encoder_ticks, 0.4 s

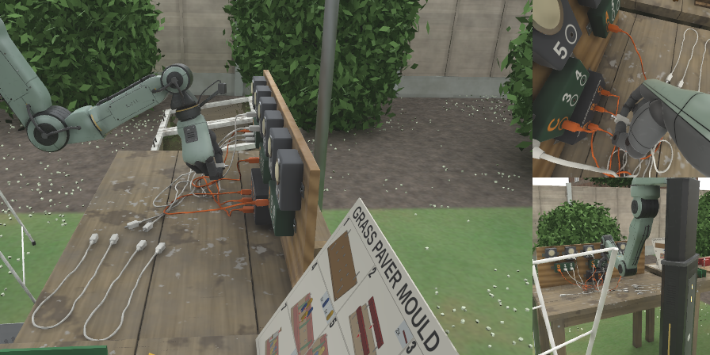R joints 34 22 97 -7 -102 103, 587 -340 125, 60 18 -78, -51 -67 -54, 1, tips 23 42 128, 25 71 131, 8 54 76, -13 52 67. Torso joints 659. Base. Camera -85 -1376 613, 58 72 -38, 79 -62 3
2435,2304,3148,1968,887,3222,1,23,42,128,25,71,131,8,54,76,-13,52,67,659,0,0,2048

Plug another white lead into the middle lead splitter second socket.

2445,2381,3018,1973,941,3294,0,27,66,114,30,47,115,8,54,76,-13,52,68,659,0,0,2048
